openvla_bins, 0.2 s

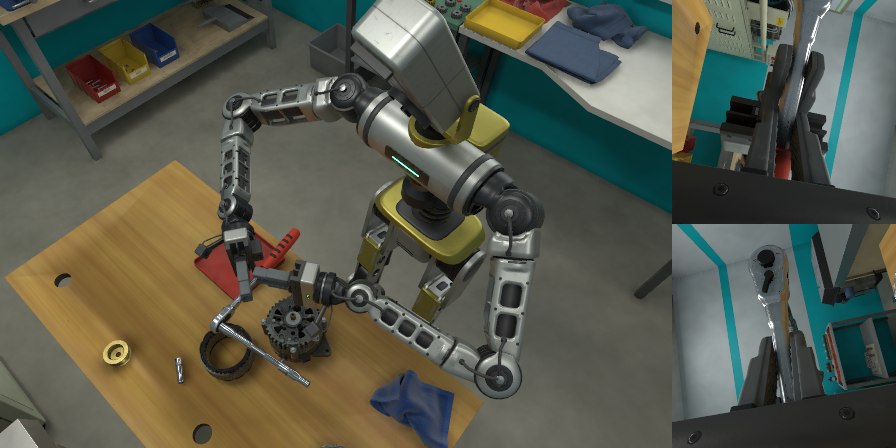R -178 137 936, 22 79 -57, 2 58 81, 13. L -154 105 958, -98 -18 13, -1 -57 -82, 13. Base. Camera 1176, 0 -58 -82

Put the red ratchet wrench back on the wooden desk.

128 128 128 128 128 128 0 128 128 128 128 128 128 0 125 128 123
